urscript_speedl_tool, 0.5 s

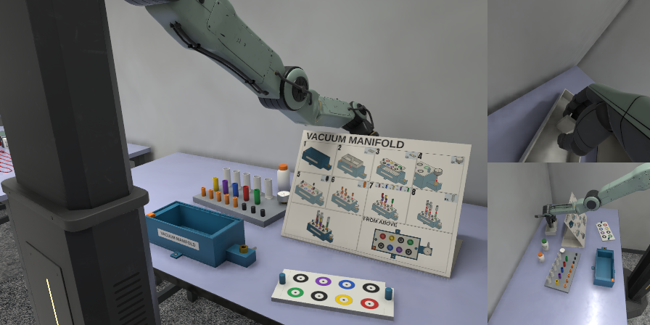R 420 492 1163, 0 100 0, 89 0 -46, 33, tips 19 30 149, 31 82 150, 8 82 149, -13 49 80. Base. Camera 545, -2 31 95, 100 6 0

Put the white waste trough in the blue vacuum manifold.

speedl(in_tool([-0.001, 0.000, 0.001, 0.00, 0.00, 0.00]), a=5)
rq_move(200)
set_thumb([0.000, 0.013, 0.000])
set_index([0.000, -0.008, 0.000])
set_middle([0.000, -0.008, 0.000])
set_ring([0.000, 0.000, 0.000])
set_base([0.000, 0.000, 0.000])
